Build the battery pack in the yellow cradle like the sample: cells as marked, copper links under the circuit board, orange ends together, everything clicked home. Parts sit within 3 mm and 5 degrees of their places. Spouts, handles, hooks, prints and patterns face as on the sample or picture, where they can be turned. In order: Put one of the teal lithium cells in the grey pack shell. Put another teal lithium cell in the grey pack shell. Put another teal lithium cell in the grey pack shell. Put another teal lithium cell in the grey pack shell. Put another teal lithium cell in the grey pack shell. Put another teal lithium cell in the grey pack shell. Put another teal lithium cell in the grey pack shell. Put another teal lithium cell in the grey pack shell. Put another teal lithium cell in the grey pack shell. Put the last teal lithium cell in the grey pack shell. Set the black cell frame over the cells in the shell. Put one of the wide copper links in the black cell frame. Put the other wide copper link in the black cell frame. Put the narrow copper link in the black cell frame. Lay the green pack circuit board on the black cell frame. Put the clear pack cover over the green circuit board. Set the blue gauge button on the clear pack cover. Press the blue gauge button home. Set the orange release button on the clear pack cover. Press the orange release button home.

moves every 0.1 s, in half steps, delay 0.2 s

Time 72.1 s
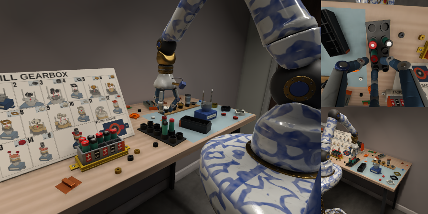C518 R500560416500600500402499480031t500476646i520511647m480512646e539444366

R500520500
R500512500
R500504500
hold
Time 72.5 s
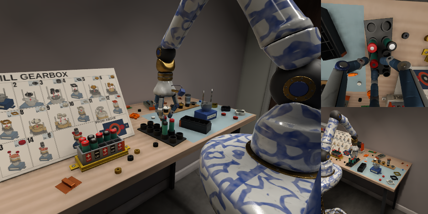C518 R500567416500600500402500480031t500476646i520511647m480512646e536446369

hold
Rt500505500i495497500m504498500
Rt500510500i491495500m509495500
Rt500502499i496498498m503498499
Rt500507497i490494495m510494496
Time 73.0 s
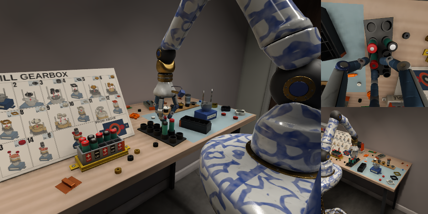C518 R500567416499600500402499480026t500479646i518510647m481511646e536447369

Rt500513494i483490490m516491491
Rt500516493i481489489m520489489
hold
hold
